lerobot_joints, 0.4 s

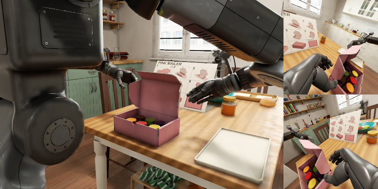R joints 54 44 -66 70 131 -52 -15, 509 -139 169, -39 72 -57, 88 47 -1, 45, tips 15 17 124, 21 77 125, 4 77 125, -13 77 122, -28 80 109. L joints 47 37 -44 58 117 -71 -18, 519 184 171, -44 -69 -57, -85 53 0, 45, tips 15 -17 124, 21 -77 125, 4 -77 125, -12 -78 122, -27 -79 109. Torso joints 352. Base. Camera -218 -454 353, 78 59 -22, 61 -79 1
{"right_j1.pos": 53.7, "right_j2.pos": 43.6, "right_j3.pos": -66.3, "right_j4.pos": 69.8, "right_j5.pos": 130.7, "right_j6.pos": -51.6, "right_j7.pos": -15.4, "right_grip.pos": 47, "right_thumb_x.pos": 14.9, "right_thumb_y.pos": 17.0, "right_thumb_z.pos": 124.4, "right_index_x.pos": 20.8, "right_index_y.pos": 76.8, "right_index_z.pos": 125.3, "right_middle_x.pos": 4.3, "right_middle_y.pos": 76.9, "right_middle_z.pos": 125.1, "right_ring_x.pos": -12.6, "right_ring_y.pos": 77.4, "right_ring_z.pos": 121.8, "right_little_x.pos": -27.6, "right_little_y.pos": 79.5, "right_little_z.pos": 109.0, "left_j1.pos": 47.5, "left_j2.pos": 37.4, "left_j3.pos": -44.2, "left_j4.pos": 58.1, "left_j5.pos": 116.9, "left_j6.pos": -70.8, "left_j7.pos": -18.3, "left_grip.pos": 47, "left_thumb_x.pos": 15.1, "left_thumb_y.pos": -16.8, "left_thumb_z.pos": 123.8, "left_index_x.pos": 21.4, "left_index_y.pos": -76.6, "left_index_z.pos": 125.0, "left_middle_x.pos": 4.0, "left_middle_y.pos": -76.8, "left_middle_z.pos": 125.4, "left_ring_x.pos": -12.4, "left_ring_y.pos": -78.0, "left_ring_z.pos": 121.9, "left_little_x.pos": -27.4, "left_little_y.pos": -79.4, "left_little_z.pos": 109.4, "t1.pos": 351.5, "forward.pos": 0.0, "left.pos": 0.0, "turn_left.pos": 0.0}

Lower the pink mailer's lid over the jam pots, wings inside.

{"right_j1.pos": 56.4, "right_j2.pos": 39.2, "right_j3.pos": -69.8, "right_j4.pos": 69.7, "right_j5.pos": 129.2, "right_j6.pos": -47.3, "right_j7.pos": -12.0, "right_grip.pos": 47, "right_thumb_x.pos": 15.3, "right_thumb_y.pos": 16.9, "right_thumb_z.pos": 124.1, "right_index_x.pos": 20.8, "right_index_y.pos": 77.0, "right_index_z.pos": 125.3, "right_middle_x.pos": 4.3, "right_middle_y.pos": 77.1, "right_middle_z.pos": 125.2, "right_ring_x.pos": -12.6, "right_ring_y.pos": 77.7, "right_ring_z.pos": 121.7, "right_little_x.pos": -27.5, "right_little_y.pos": 80.1, "right_little_z.pos": 109.1, "left_j1.pos": 48.5, "left_j2.pos": 33.7, "left_j3.pos": -45.9, "left_j4.pos": 59.6, "left_j5.pos": 114.3, "left_j6.pos": -66.9, "left_j7.pos": -14.8, "left_grip.pos": 47, "left_thumb_x.pos": 15.3, "left_thumb_y.pos": -16.5, "left_thumb_z.pos": 123.9, "left_index_x.pos": 21.0, "left_index_y.pos": -76.1, "left_index_z.pos": 125.1, "left_middle_x.pos": 4.0, "left_middle_y.pos": -76.4, "left_middle_z.pos": 125.0, "left_ring_x.pos": -12.4, "left_ring_y.pos": -77.8, "left_ring_z.pos": 121.9, "left_little_x.pos": -27.5, "left_little_y.pos": -79.9, "left_little_z.pos": 109.4, "t1.pos": 352.0, "forward.pos": 0.1, "left.pos": -0.2, "turn_left.pos": 0.0}
